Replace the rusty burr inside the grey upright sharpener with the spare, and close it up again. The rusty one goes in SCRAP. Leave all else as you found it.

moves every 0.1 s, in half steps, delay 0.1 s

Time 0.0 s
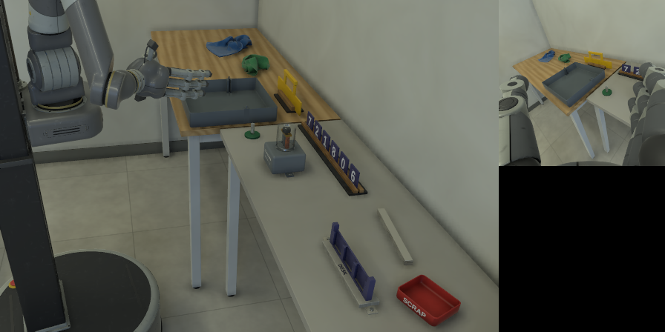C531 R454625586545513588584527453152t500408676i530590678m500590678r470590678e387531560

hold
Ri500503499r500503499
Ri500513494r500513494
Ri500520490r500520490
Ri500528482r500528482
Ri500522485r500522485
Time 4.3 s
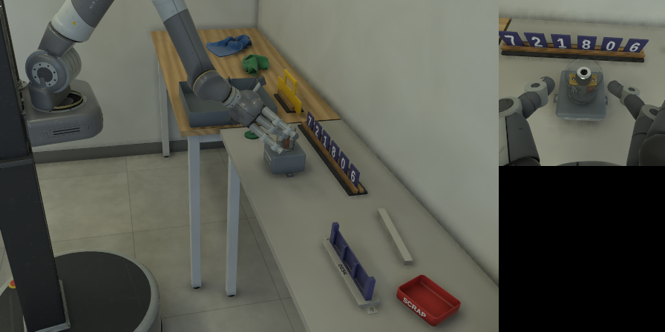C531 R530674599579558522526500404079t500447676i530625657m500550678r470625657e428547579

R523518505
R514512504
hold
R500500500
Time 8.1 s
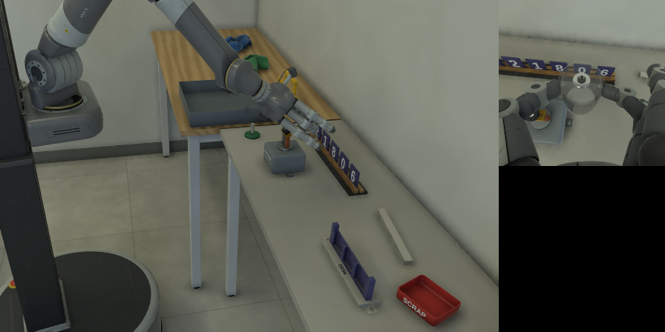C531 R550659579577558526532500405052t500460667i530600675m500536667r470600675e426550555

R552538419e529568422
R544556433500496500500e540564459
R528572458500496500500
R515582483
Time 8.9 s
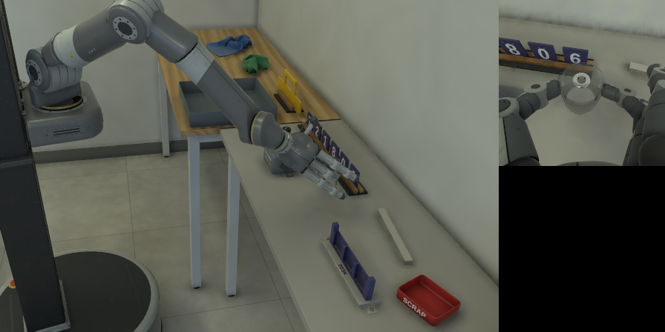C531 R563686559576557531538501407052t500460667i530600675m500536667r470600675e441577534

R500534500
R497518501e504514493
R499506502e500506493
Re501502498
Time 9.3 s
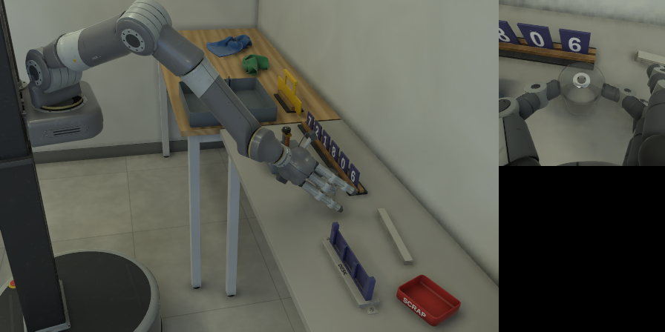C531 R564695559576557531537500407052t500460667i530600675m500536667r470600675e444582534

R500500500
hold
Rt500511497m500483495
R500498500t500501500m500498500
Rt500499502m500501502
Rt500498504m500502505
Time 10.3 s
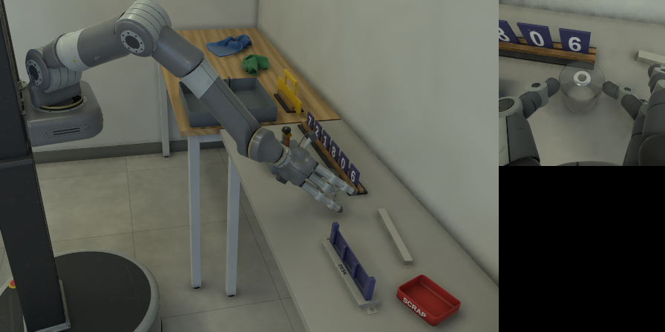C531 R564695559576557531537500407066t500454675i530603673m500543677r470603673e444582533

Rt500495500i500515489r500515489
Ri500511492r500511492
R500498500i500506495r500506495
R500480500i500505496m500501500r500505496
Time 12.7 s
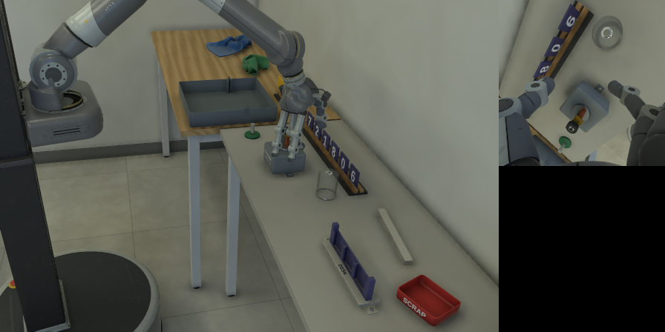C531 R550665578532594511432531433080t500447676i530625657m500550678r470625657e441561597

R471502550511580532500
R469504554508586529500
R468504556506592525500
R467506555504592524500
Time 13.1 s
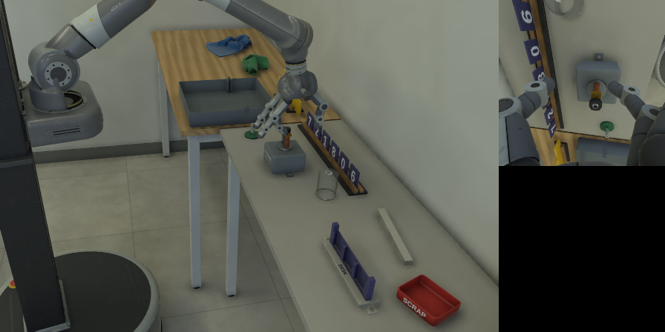C531 R543665588514599503402514490080t500447676i530625657m500550678r470625657e442568612

R470506549504584521500e504544554
R475504541502572515500e501538548
R480504532501552510500
R485504521501534506500e499520525
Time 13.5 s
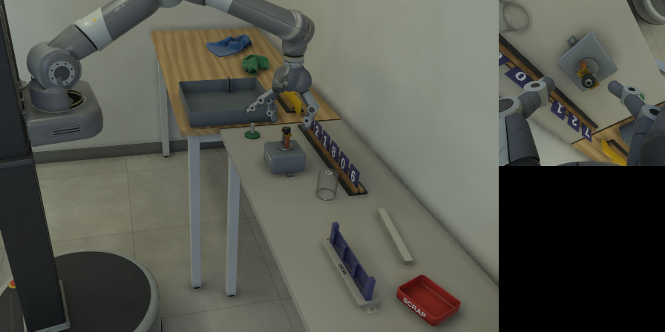C531 R536665598502600500413502549080t500447676i530625657m500550678r470625657e442577625

R495502509501518503500
R499502502
R500500500
hold
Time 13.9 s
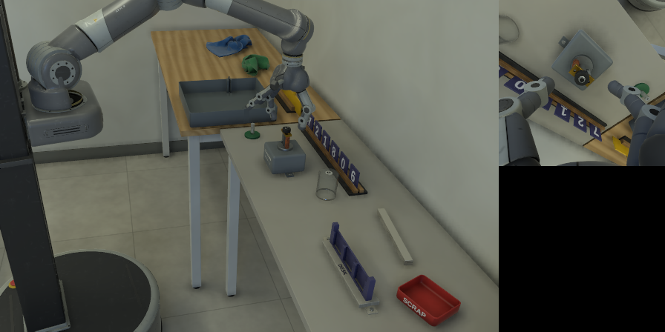C531 R535666600500600500419500559080t500447676i530625657m500550678r470625657e442579628

hold
hold
R500508500500510500500t500508494m500492493e503518511
R500516500500522500500t500512488m500488487e506536525
R500522500500530500500t500512487m500487485e508552533
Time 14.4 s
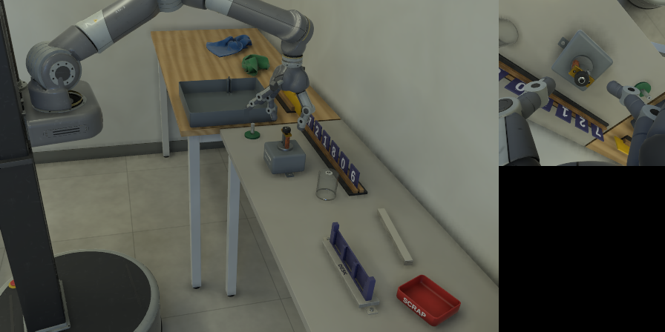C531 R535667600500600500422500563071t500451674i530625657m500545675r470625657e442581629

R500526500500536500500t500513486m500488488e510576541
R500528500500534500500t500510491m500490493e512594542
R502526501500526500500m500497497e511592532
R500522500500518500500m500496499e509574520
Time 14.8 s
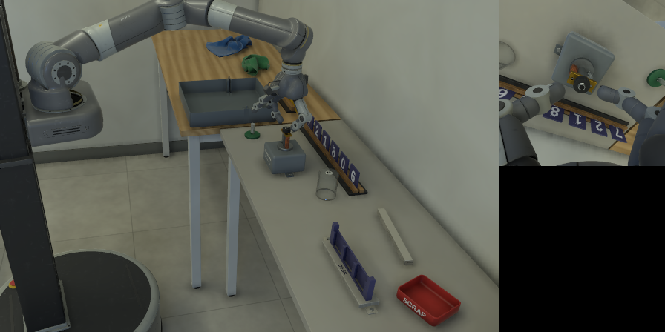C531 R535672600500600500440500580041t500466659i530625657m500530660r470625657e444597637

R500520500t500502500e505548510
R500512500500502500500t500501503m500499500
Rt500497504i500497503m500491497r500497503
Rt500502501i500500501m500499500r500500501
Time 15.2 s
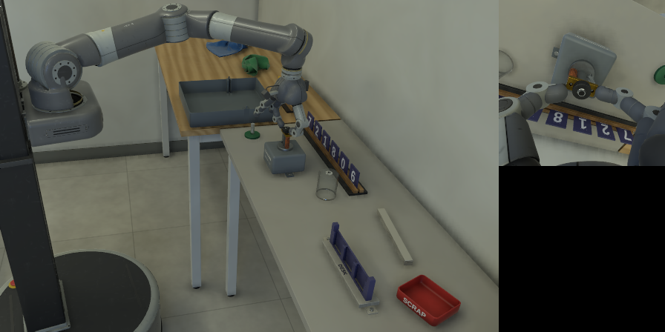C531 R535676600500600500445500584037t500469658i530625657m500528660r470625657e445608640

Rt500502499
hold
Rr500501499
Rt500502499i500501499m500499500
Rt500510500m500490500
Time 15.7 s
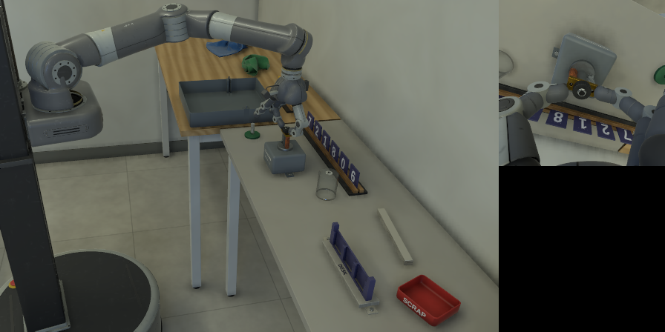C531 R535676600500600500445500584034t500470658i530623658m500527660r470623658e445608640

Rt500502499i500501499m500497499r500501499e502510501
Rt500499500m500499500
Rt500502500i500502498m500501500
hold
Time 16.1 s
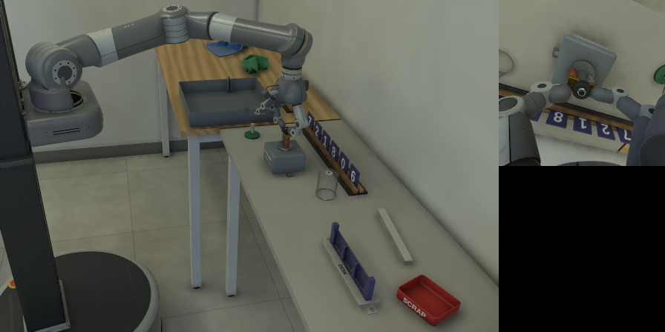C531 R535676600500600500445500584027t500473658i530623659m500523660r470623659e445609640

Rr500502498
Rt500505500
hold
Rt500503498i500501499m500494497r500501499
Rt500506496i500498502m500487494r500498502
Rt500510494i500494505m500481491r500494505
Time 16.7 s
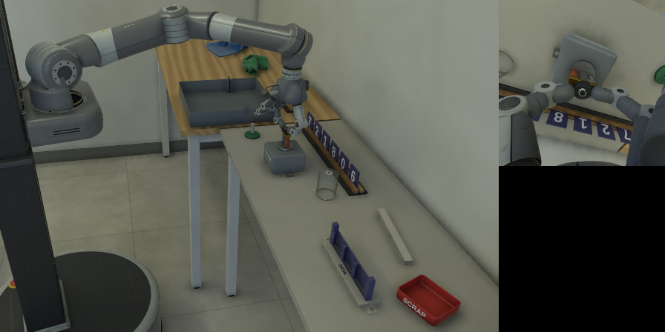C531 R535676600500600500445500584021t500478658i530622660m500522659r470622660e445609640

Ri500492507m500483492r500492507
R500500500500468500500t500511495i500491507m500483492r500491507
R500500500500424500500i500493505r500493505
R498500499500400500500i500495504r500495504e495460492
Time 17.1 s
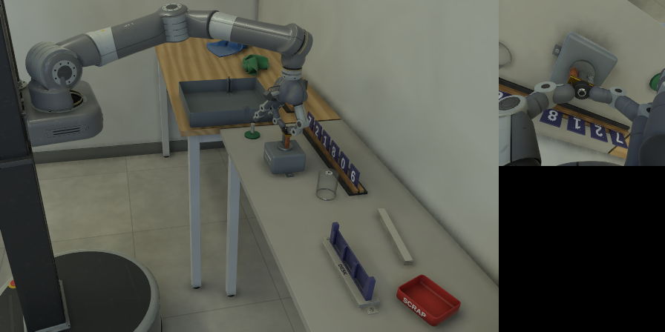C531 R535676600500600500431500572019t500478657i530613667m500520659r470613667e445608640

R498500499500394500500
R500502500500394500500
R500502500500394500500
R498500499500394500500e496460483
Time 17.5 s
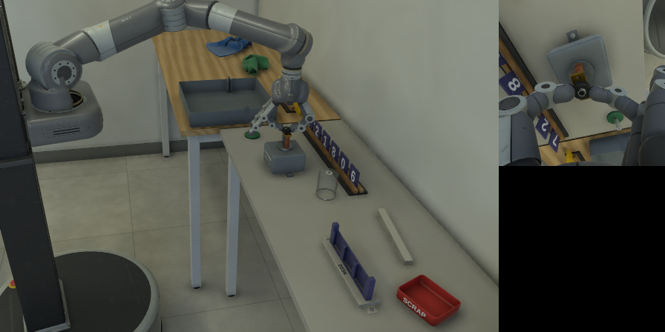C531 R535676600500600500400500500019t500478658i530607671m500520659r470607671e444598638

R498500499500394500500
R498502499500394500500
R498502499500394500500
R498502499500394500500
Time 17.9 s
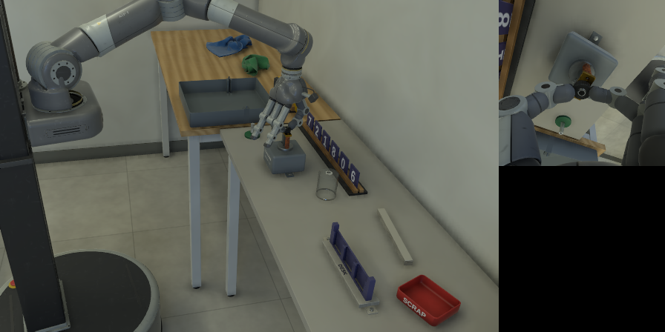C531 R535676600500600500432500426019t500478658i530606671m500520659r470606671e444589633

R498500499500394500500e500468474
R498500499500396500500
R498502499500396500500
R498502499500394500500
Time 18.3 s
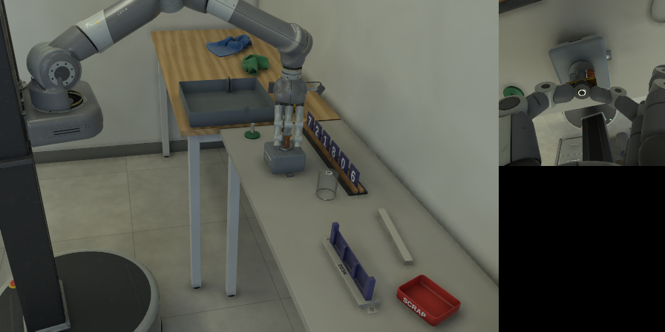C531 R535676600500600500507500400019t500478657i530606671m500520659r470606671e443581627

R498502499500394500500
R498502499500396500500
R498500499500394500500e503480469
R498500499500394500500
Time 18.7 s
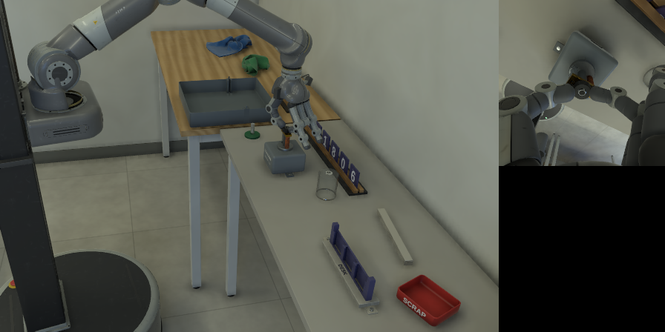C531 R535675600500600500578500437019t500478657i530606671m500520659r470606671e443574619

R498502499500394500500
R498502499500394500500
R498500499500396500500
R498500499500394500500
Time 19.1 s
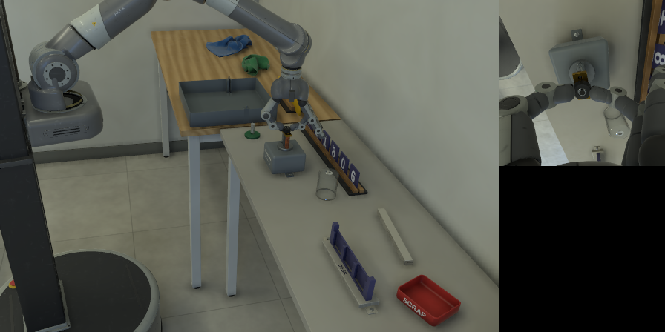C531 R535675600500600500599500515019t500479657i530606671m500520659r470606671e444570611

R499502497500394500500
R501502498500394500500e505492473
R500500500500396500500
R500502500500394500500
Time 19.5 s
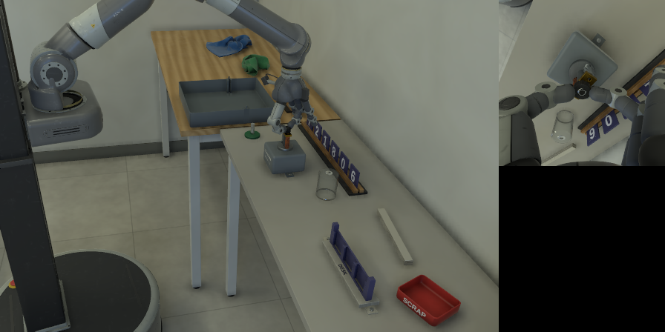C531 R535675600500600500557500582018t500479657i530606671m500520659r470606671e444567604

R500502500500394500500
R500500500500394500500
R500500500500394500500
R500502500500394500500
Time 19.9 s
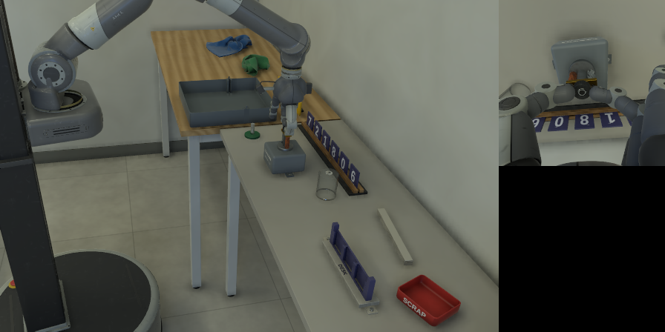C531 R535675600500600500479500598018t500479658i530606671m500520659r470606671e445565596

R500502500500394500500
R500502500500394500500e502502478
R500502500500396500500
R500500500500428500500
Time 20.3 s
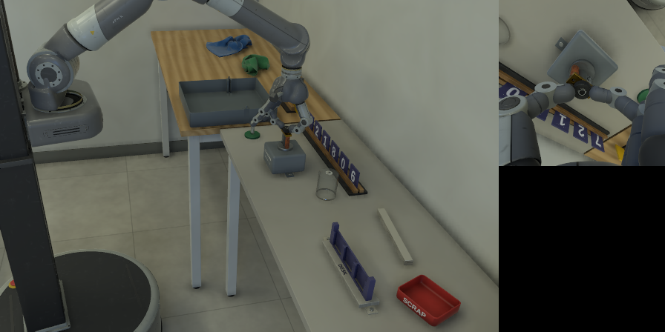C531 R535675600500600500414500551018t500479658i530606671m500520659r470606671e446565590

R500500500500472500500
hold
R499502502500500500500
hold
Rt500510495i500501499m500484493r500501499
R500502500500502500500t500504498i500501500m500493497r500501500e502500489
